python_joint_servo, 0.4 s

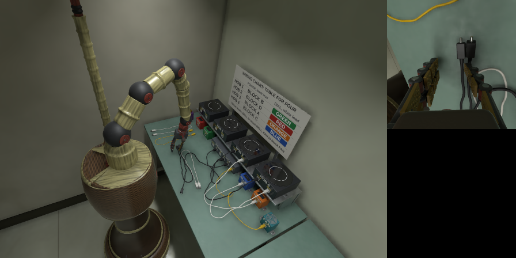R joints -31 45 19 105 20 22 -75, 394 259 33, -23 1 -97, 97 -5 -23, 50. Torso joints 378. Base. Camera 124 -779 1164, 27 71 -65, 95 -30 7
arm.servo_j([-0.538, 0.787, 0.339, 1.837, 0.349, 0.388, -1.315])
arm.gripper.move(0.050)
torso.move(0.378)
base.move(0.000, 0.000, 0.000)

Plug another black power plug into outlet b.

arm.servo_j([-0.565, 0.768, 0.368, 1.867, 0.404, 0.359, -1.345])
